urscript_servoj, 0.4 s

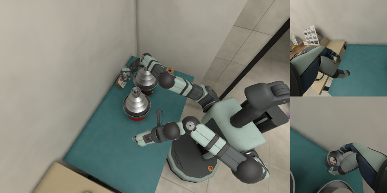R joints 123 13 -76 84 -53 1 42, 475 -603 217, 16 12 -98, 60 -80 0, 51, tips 12 8 105, 20 72 106, 5 71 106, -8 36 47. L joints 145 -3 67 73 57 -23 10, 534 -100 411, 5 -37 -93, -99 -11 -1, 32, tips 13 -9 105, 13 -69 106, 6 -37 62, -8 -34 55. Torso joints 630. Base. Camera 599 99 1135, -19 -47 -86, -94 34 2
servoj([2.1473, 0.2289, -1.3230, 1.4678, -0.9284, 0.0132, 0.7389]) # right
rq_move(93) # right
set_thumb([0.012, 0.008, 0.105]) # right
set_index([0.020, 0.072, 0.106]) # right
set_middle([0.005, 0.071, 0.106]) # right
set_ring([-0.008, 0.036, 0.047]) # right
servoj([2.5346, -0.0498, 1.1735, 1.2693, 1.0009, -0.4011, 0.1775]) # left
rq_move(154) # left
set_thumb([0.013, -0.009, 0.105]) # left
set_index([0.013, -0.069, 0.106]) # left
set_middle([0.006, -0.037, 0.062]) # left
set_ring([-0.008, -0.034, 0.055]) # left
set_torso([0.630])
set_base([0.000, 0.000, 0.0000])

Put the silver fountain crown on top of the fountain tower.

servoj([2.3290, 0.1605, -1.5129, 1.5805, -1.0655, -0.1253, 0.6699]) # right
rq_move(142) # right
set_thumb([0.014, 0.023, 0.104]) # right
set_index([0.019, 0.065, 0.105]) # right
set_middle([0.005, 0.063, 0.104]) # right
set_ring([-0.009, 0.037, 0.047]) # right
servoj([2.5348, -0.0503, 1.1732, 1.2679, 1.0008, -0.4015, 0.1771]) # left
rq_move(155) # left
set_thumb([0.012, -0.009, 0.105]) # left
set_index([0.012, -0.070, 0.106]) # left
set_base([0.000, 0.000, 0.0002])
